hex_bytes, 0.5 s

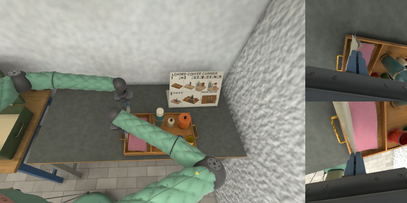R -142 897 398, 15 99 0, 99 -15 3, 2. L -149 898 605, 15 99 0, 99 -15 2, 3. Base. Camera 1902, 2 82 58, 100 -3 0

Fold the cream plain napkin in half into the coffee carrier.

6B5B1E8B372B803804FBE6C2B238AE7327FE808F4B800800800
